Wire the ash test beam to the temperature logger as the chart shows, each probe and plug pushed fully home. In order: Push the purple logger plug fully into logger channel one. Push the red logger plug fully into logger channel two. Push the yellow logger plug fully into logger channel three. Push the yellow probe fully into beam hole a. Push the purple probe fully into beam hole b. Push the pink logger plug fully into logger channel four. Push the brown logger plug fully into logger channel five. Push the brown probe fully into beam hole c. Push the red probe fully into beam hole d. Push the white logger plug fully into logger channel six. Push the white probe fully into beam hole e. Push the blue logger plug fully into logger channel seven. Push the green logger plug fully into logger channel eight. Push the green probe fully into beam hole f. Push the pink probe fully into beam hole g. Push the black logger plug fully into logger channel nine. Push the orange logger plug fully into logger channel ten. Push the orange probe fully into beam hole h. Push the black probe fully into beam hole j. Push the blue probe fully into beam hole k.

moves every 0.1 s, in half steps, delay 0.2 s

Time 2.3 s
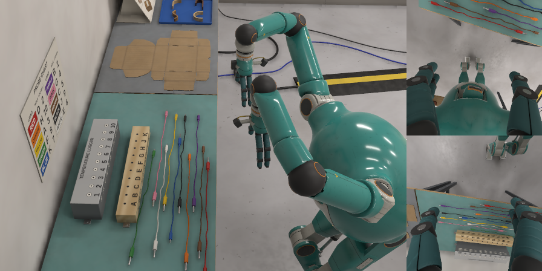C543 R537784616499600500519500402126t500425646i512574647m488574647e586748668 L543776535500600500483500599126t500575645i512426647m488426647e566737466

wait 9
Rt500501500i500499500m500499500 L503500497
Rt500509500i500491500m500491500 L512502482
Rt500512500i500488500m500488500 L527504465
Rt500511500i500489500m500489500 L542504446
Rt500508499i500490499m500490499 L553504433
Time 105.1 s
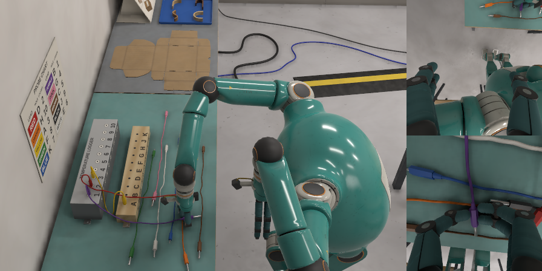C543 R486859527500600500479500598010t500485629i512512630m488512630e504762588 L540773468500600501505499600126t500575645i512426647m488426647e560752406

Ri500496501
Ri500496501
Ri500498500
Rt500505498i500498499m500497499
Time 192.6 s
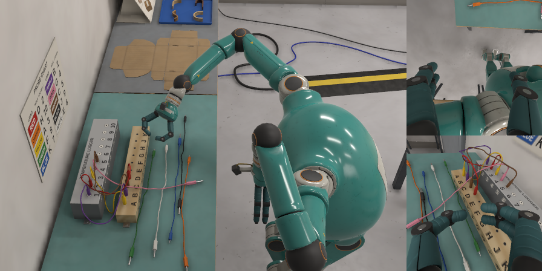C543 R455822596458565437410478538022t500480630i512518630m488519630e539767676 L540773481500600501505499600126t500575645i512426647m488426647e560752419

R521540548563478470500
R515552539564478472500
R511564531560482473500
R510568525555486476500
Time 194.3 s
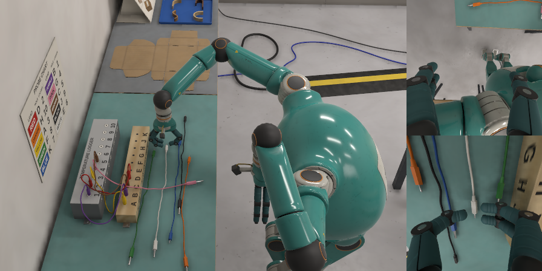C543 R464856615500600500400500501022t500480630i512518630m488519630e519770658 L540773481500600501505499600126t500575645i512426647m488426647e560752419

R501508488
R501504486
hold
R500502500
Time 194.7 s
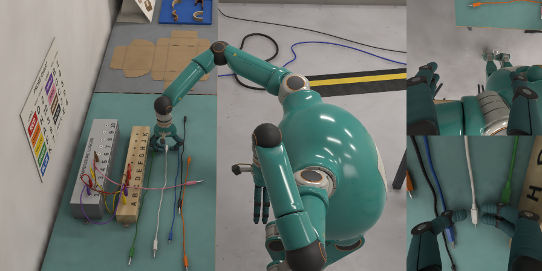C543 R464859613500600500400500501022t500480630i512518630m488519630e518772657 L540773481500600501505499600126t500575645i512426647m488426647e560752419

hold
hold
hold
hold
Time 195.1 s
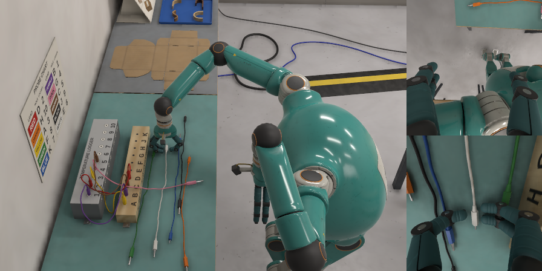C543 R464859613500600500400500501022t500480630i512518630m488519630e518772657 L540773481500600501505499600126t500575645i512426647m488426647e560752419

hold
Rt500506500i500495500m500495500
R500502502
hold
Rt500503500i500495500m500495500
Rt500503500i500495500m500495500
Rt500503500
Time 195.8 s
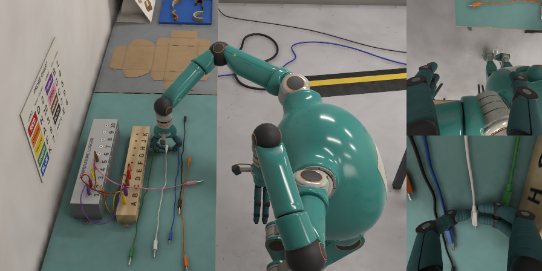C543 R464860613500600500400500501011t500486630i512513630m488514630e518772657 L540773481500600501505499600126t500575645i512426647m488426647e560752419

Rt500501500i500495500m500498500
Rt500498499i500495500m500501500
Rt500503498i500498499m500497499
hold
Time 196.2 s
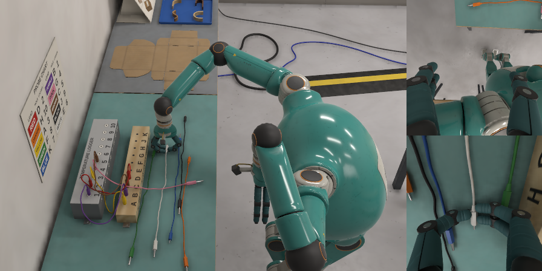C543 R464859613500600500400500501007t500486630i512509631m488511631e518772657 L540773481500600501505499600126t500575645i512426647m488426647e560752419

Rt500505498
Ri500499499m500497499
hold
Ri500498499
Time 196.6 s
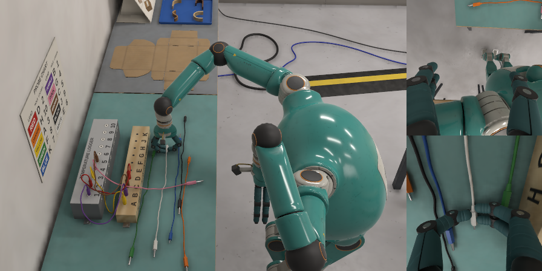C543 R464859613500600500400500501005t500488629i512509630m488511631e518772657 L540773481500600501505499600126t500575645i512426647m488426647e560752419

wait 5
R498492500
R498478500500500502500
R495452503499504506500
R494432507496508509500t500503499i500497498m500496498e522462520
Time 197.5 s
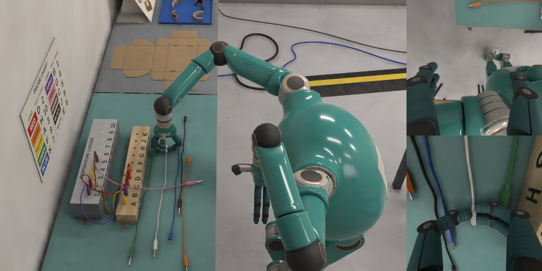C543 R464857613499600500400499501004t500488629i512509630m488510631e518771657 L540773481500600501505499600126t500575645i512426647m488426647e560752419

R494418525492516517500t500504499i500496498e542452539
R496414549487524521500t500504498
R502420577484536525500t500505498i500495498m500495498
R505428598481546526500t500506497m500495497
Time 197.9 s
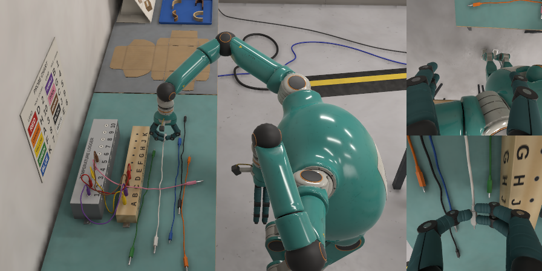C543 R462841619487599495402488513004t500488630i512508630m488510630e527762665 L540773480500600501505499600126t500575645i512426647m488426647e560753419

R510440611479550528500i500495497m500494497
R511442618476552529500t500507496i500494497
R512444618476554531500
R511442616476552531500t500508495i500493496m500493496
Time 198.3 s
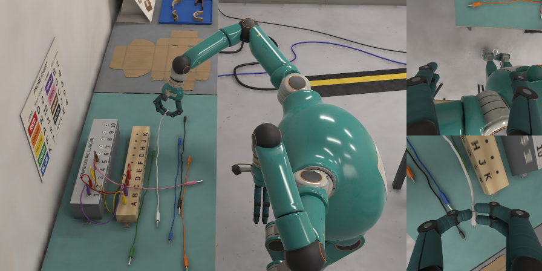C543 R464826642463592489418473550003t500488630i512508631m488509631e551759681 L540773481500600501505499600126t500575645i512426647m488426647e560752419

R509446609476548531500
R504450594477542534500
R491462553478530532500t500510494i500492495m500492495
R475476508479516528500
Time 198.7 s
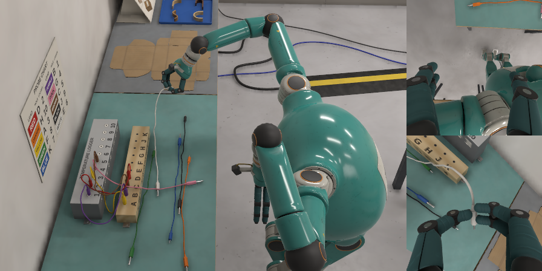C543 R465814665438578492449469580003t500488630i512508631m488509630e574759687 L540773481500600501505499600126t500575645i512426647m488426647e560752419

R457494457479500526500
R446504419478488523500t500511493i500491494m500491495
R439510397476482523500
R438512392476480523500t500512493i500490494m500490495e427506486
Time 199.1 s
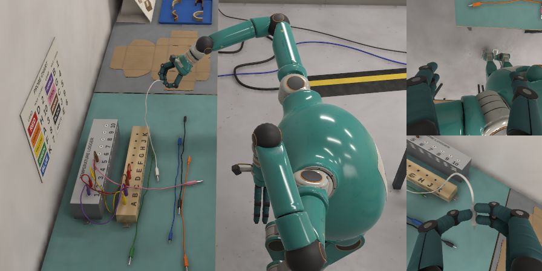C543 R457811658424562481457474586003t500489630i512508631m488509630e572760687 L540773481500600501505499600126t500575645i512426647m488426647e560752419

R436512390476480523500e418508480
R436510392476482523500t500513492i500489493m500489494
R448514407477484517500e430542483
R459508422480488514500e450564492 Le502498500
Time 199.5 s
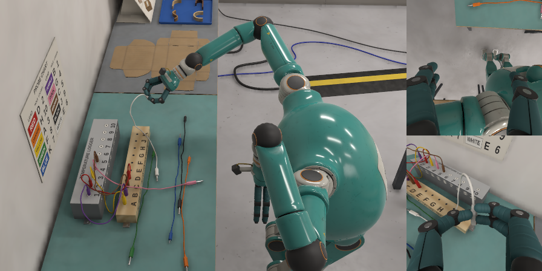C543 R442813634419544460449481584003t500489630i512508631m488509631e555763683 L540773481500600501505499600126t500575645i512426647m488426647e560752419

R465508434483490512500t500514490i500488492m500488492e460578494 Le506492499
R459504432482492516500e461588484
R452516418478492515500e449610473
R443514412475494517500t500515489i500487491m500487492e444616460 Le496502499
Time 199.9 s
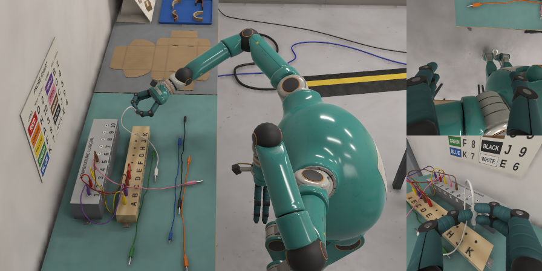C543 R433814618420529448443487581003t500489630i512508631m488509631e544779681 L540773481500600501505499600126t500575645i512426647m488426647e561752419

R436516415473496516500e442612441
R433522418476500515500t500516488i500486490m500486491e441604428
R429522427480502514500e444586418
R430528440483504510500e446560417
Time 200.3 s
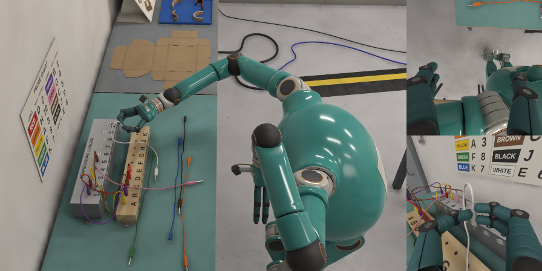C543 R420818599419510442442496581003t500489630i512508630m488509631e532801670 L540773481500600501505499600126t500575645i512426647m488426647e560752419

R438528452490504506500t500517487i500485490m500485490
R447522463495504503500
R461518474t500518486i500484489m500484490
R475514484
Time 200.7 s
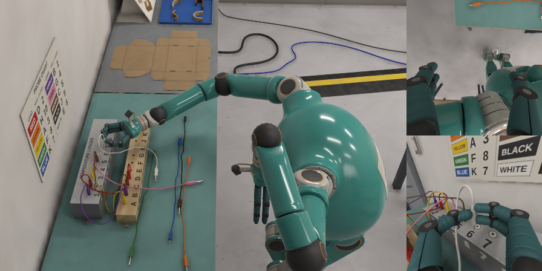C543 R406823588417500444444500583003t500489630i512508630m488509631e520809654 L540773481500600501505499600126t500575645i512426647m488426647e560752419

hold
R496500499t500520485i500483489m500483489
hold
hold
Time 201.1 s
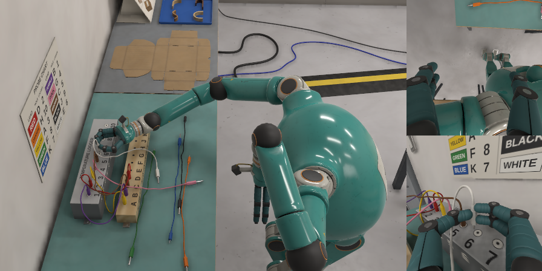C543 R403825586417500444444500583003t500489630i512508630m488509631e518808650 L540773481500600501505499600126t500575645i512426647m488426647e561752419

hold
R499504504499500504500
R496506507499500506500
R497508505
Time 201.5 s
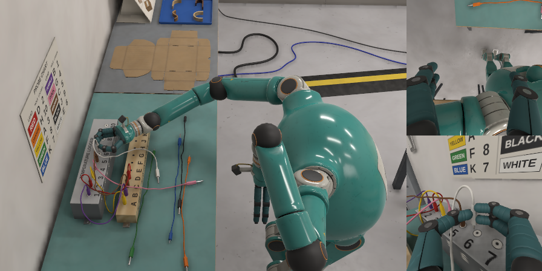C543 R402825587417499444444499583003t500489630i512508631m488509631e518809649 L540773481500600501505499600126t500575645i512426647m488426647e561752419

R498506501501500502500
R500508502
R500508500
R500514500
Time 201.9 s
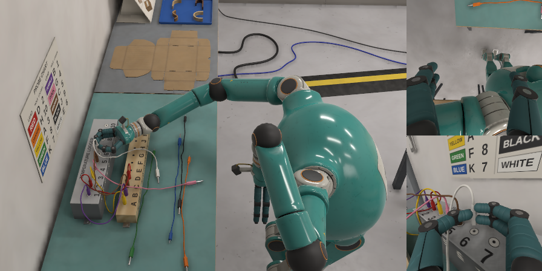C543 R402827588417498444444498583003t500489630i512508631m488509631e517809648 L540773481500600501505499600126t500575645i512426647m488426647e561752419

R500520500
R500514500
hold
hold
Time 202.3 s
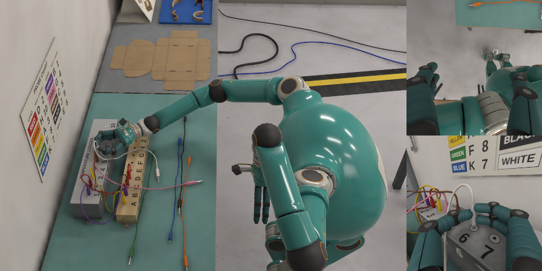C543 R402829587417497444444498583003t500489630i512508631m488509631e517810647 L540773480500600501505499600126t500575645i512426647m488426647e561752419

hold
R500514500
R500520502500500498500
R500522502
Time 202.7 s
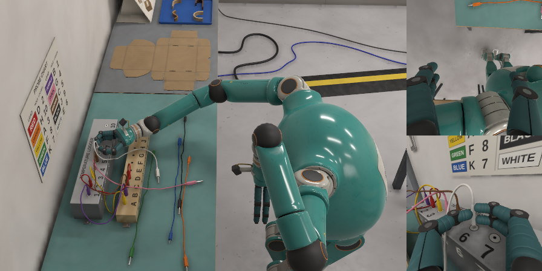C543 R402829587417497444444498583003t500489630i512508631m488509631e517810647 L540773481500600501505499600126t500575645i512426647m488426647e561752419

R500524502
R500530500
R500532500
R501532502t500520484i500483487
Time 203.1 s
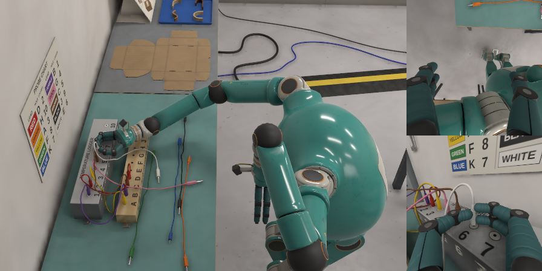C543 R402830587417496444444498583002t500489630i512508631m488509631e517811646 L540773480500600501505499600126t500575645i512426647m488426647e561752419

hold
R500524502
hold
Rt500515489i500486491m500487492
R500516502t500506497i500495498m500495498
R500510502t500499500i500501500m500501500
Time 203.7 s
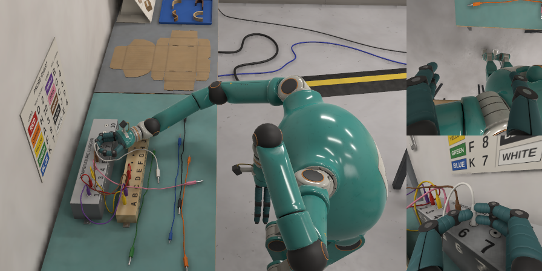C543 R402831587417496444444498583002t500489630i512508631m488509631e517811646 L540773480500600501505499600126t500575645i512426647m488426647e561752419

R500504502t500498500i500502500m500502500
R498500500t500496500i500504500m500504500
Rt500495500i500505500m500505500
R500498500500500500500t500490500i500511500m500510500
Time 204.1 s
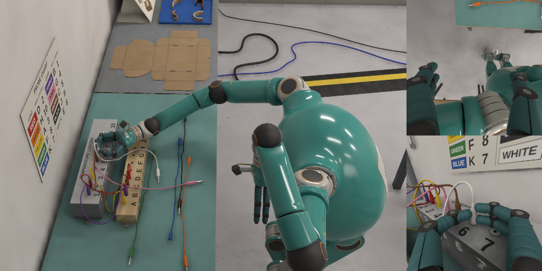C543 R402832587417498444444498583006t500487630i512509631m488511631e517811647 L540773481500600501505499600126t500575645i512426647m488426647e560752419

Rt500493499i500508499m500507499
R501500502t500496499
R508500508m500501500
R519496515t500501500i500501500
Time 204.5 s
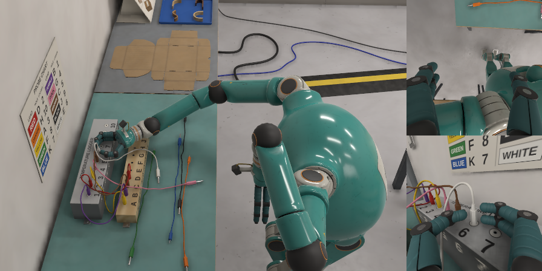C543 R402831588417498444444498583023t500479630i512518630m488519630e517811647 L540773481500600501505499600126t500575645i512426647m488426647e560752419

R534488523504500499500
R545480525509498496500
R552468523520496495500
R558458514533492490500
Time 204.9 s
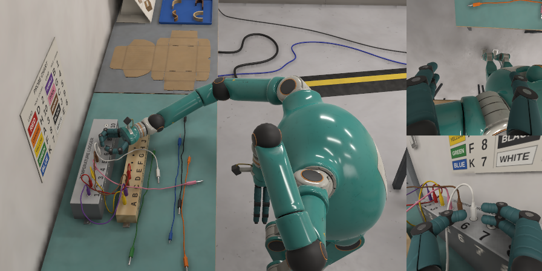C543 R409829592417501444444496583022t500480630i512519630m488519631e523811656 L540773481500600501505499600126t500575645i512426647m488426647e561752419

R563456497549490485500
R564462481559490479500
R567478469560494473500
R569488463556500466500
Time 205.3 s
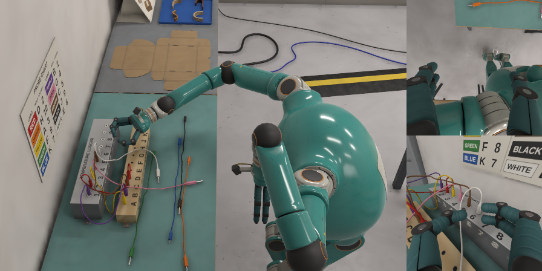C543 R422821592422529444437476574022t500480630i512519630m488519631e528796668 L540773481500600501505499600126t500575645i512426647m488426647e561752419

R568502459548508456500e466426469
R565506460537516447500e455434450
R563510460526524443500e451452439
R560516463517532440500e451466430
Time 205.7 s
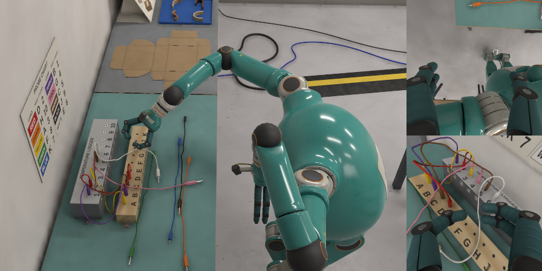C543 R437820584436568464432472568022t500480630i512519630m488519631e522780663 L540773481500600501505499600126t500575645i512426647m488426647e561752419

R552518465510540443500
R545524468505544444500
R537534474503546445500
R528542480502548451500
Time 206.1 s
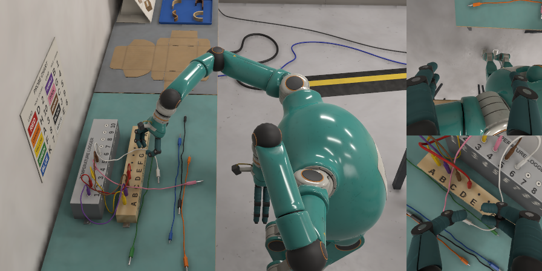C543 R450825576464592484446493584022t500480630i512519630m488519631e512775648 L540773481500600501505499600126t500575645i512426647m488426647e561752419

R525550483501546455500
R522552487499540461500
R519548490501530471500
R514540491500520482500
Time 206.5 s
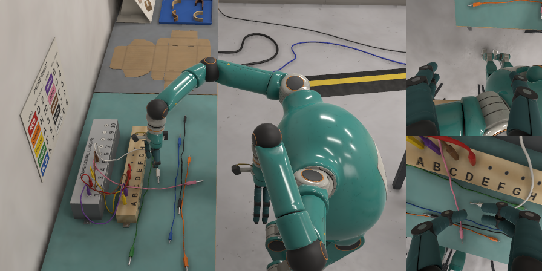C543 R456836573494599491477507597022t500480630i512519630m488519631e507779636 L540773480500600501505499600126t500575645i512426647m488426647e561752419

R510522494500510492500
hold
hold
hold
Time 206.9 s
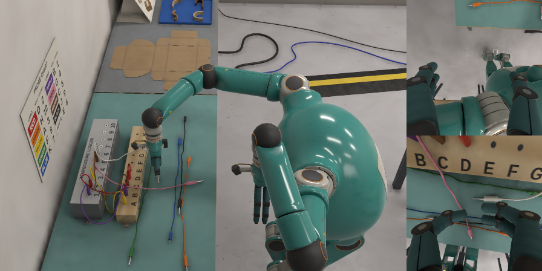C543 R458841571501600492487508599022t500480630i512519630m488519631e506782634 L540773481500600501505499600126t500575645i512426647m488426647e561752419

hold
R498522500500502500500
R498546500
R500562500500502500500
R500562502500502502500
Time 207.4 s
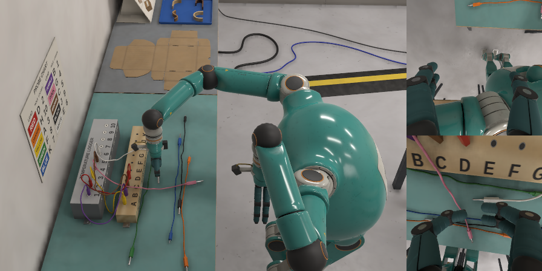C543 R458846571501600492488508599022t500480630i512519630m488519631e506785633 L540773481500600501505499600126t500575645i512426647m488426647e561752419

R502550500
R506532499498502500500
R520516503
R532504506500500500500
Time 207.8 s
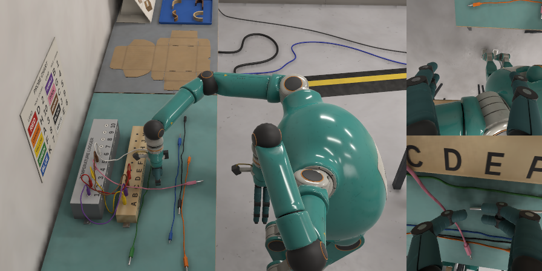C543 R459856571501600491489509599022t500480630i512519630m488519631e506790634 L540773481500600501505499600126t500575645i512426647m488426647e561752419

R532496504
R524492502
R512486501
R502480500
